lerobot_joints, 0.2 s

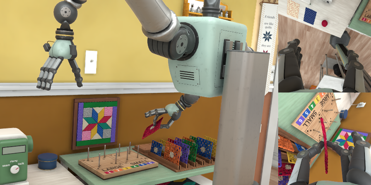R joints 70 83 -120 125 0 -16 61, 437 -267 221, 56 43 -71, 52 49 70, 1, tips 0 -9 144, 23 78 145, 0 10 146, -23 78 145. L joints 11 124 -7 129 -71 29 -141, 341 444 485, 0 0 -100, 0 -100 0, 126, tips 0 76 145, 23 -74 147, 0 -74 147, -23 -74 147. Torso joints 930. Base. Camera -561 1167 635, 61 -78 -14, -78 -63 8
{"right_j1.pos": 69.5, "right_j2.pos": 83.5, "right_j3.pos": -119.9, "right_j4.pos": 125.4, "right_j5.pos": 0.3, "right_j6.pos": -15.9, "right_j7.pos": 60.8, "right_grip.pos": 1, "right_thumb_x.pos": 0.0, "right_thumb_y.pos": -8.7, "right_thumb_z.pos": 144.3, "right_index_x.pos": 23.0, "right_index_y.pos": 78.1, "right_index_z.pos": 145.2, "right_middle_x.pos": 0.0, "right_middle_y.pos": 9.7, "right_middle_z.pos": 145.7, "right_ring_x.pos": -23.0, "right_ring_y.pos": 78.1, "right_ring_z.pos": 145.4, "left_j1.pos": 11.0, "left_j2.pos": 124.3, "left_j3.pos": -7.0, "left_j4.pos": 129.3, "left_j5.pos": -71.2, "left_j6.pos": 29.0, "left_j7.pos": -141.3, "left_grip.pos": 100, "left_thumb_x.pos": 0.0, "left_thumb_y.pos": 75.7, "left_thumb_z.pos": 144.9, "left_index_x.pos": 23.0, "left_index_y.pos": -74.1, "left_index_z.pos": 146.5, "left_middle_x.pos": 0.0, "left_middle_y.pos": -74.1, "left_middle_z.pos": 146.5, "left_ring_x.pos": -23.0, "left_ring_y.pos": -74.1, "left_ring_z.pos": 146.5, "t1.pos": 930.2, "forward.pos": 0.0, "left.pos": 0.0, "turn_left.pos": 0.0}

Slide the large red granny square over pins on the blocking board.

{"right_j1.pos": 63.4, "right_j2.pos": 71.7, "right_j3.pos": -123.9, "right_j4.pos": 122.9, "right_j5.pos": 22.0, "right_j6.pos": -24.6, "right_j7.pos": 57.4, "right_grip.pos": 0, "right_thumb_x.pos": 0.0, "right_thumb_y.pos": 2.3, "right_thumb_z.pos": 139.1, "right_index_x.pos": 23.0, "right_index_y.pos": 78.7, "right_index_z.pos": 144.9, "right_middle_x.pos": 0.0, "right_middle_y.pos": -7.8, "right_middle_z.pos": 137.4, "right_ring_x.pos": -23.0, "right_ring_y.pos": 78.0, "right_ring_z.pos": 145.5, "left_j1.pos": 11.1, "left_j2.pos": 124.2, "left_j3.pos": -7.2, "left_j4.pos": 129.4, "left_j5.pos": -71.2, "left_j6.pos": 28.9, "left_j7.pos": -141.3, "left_grip.pos": 100, "left_thumb_x.pos": 0.0, "left_thumb_y.pos": 75.7, "left_thumb_z.pos": 144.9, "left_index_x.pos": 23.0, "left_index_y.pos": -74.1, "left_index_z.pos": 146.5, "left_middle_x.pos": 0.0, "left_middle_y.pos": -74.1, "left_middle_z.pos": 146.5, "left_ring_x.pos": -23.0, "left_ring_y.pos": -74.1, "left_ring_z.pos": 146.5, "t1.pos": 930.1, "forward.pos": 0.1, "left.pos": 0.2, "turn_left.pos": 0.0}
